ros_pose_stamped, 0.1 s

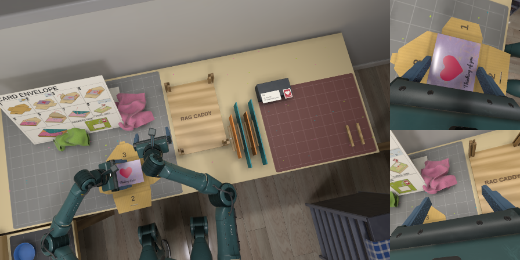R 630 -21 985, 64 5 -77, 8 -100 0, 110. L 497 131 848, 4 -54 -84, -100 -7 0, 99. Base. Camera 440 -162 2092, 16 -2 -99, -15 -99 0
right_pose: {position: {x: 0.6304, y: -0.0213, z: 0.9847}, orientation: {x: -0.940, y: -0.037, z: -0.340, w: 0.011}}
right_gripper: {position: 0.1100}
left_pose: {position: {x: 0.4966, y: 0.1306, z: 0.8480}, orientation: {x: 0.702, y: -0.654, z: 0.206, w: 0.193}}
left_gripper: {position: 0.0986}
base: {forward: 0.0000, left: 0.0000, turn_left: 0.000}

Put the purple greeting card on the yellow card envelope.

right_pose: {position: {x: 0.6303, y: -0.0212, z: 0.9848}, orientation: {x: -0.940, y: -0.037, z: -0.340, w: 0.011}}
left_pose: {position: {x: 0.4861, y: 0.1281, z: 0.8300}, orientation: {x: 0.705, y: -0.651, z: 0.207, w: 0.192}}
left_gripper: {position: 0.0847}
base: {forward: 0.0001, left: -0.0001, turn_left: 0.000}
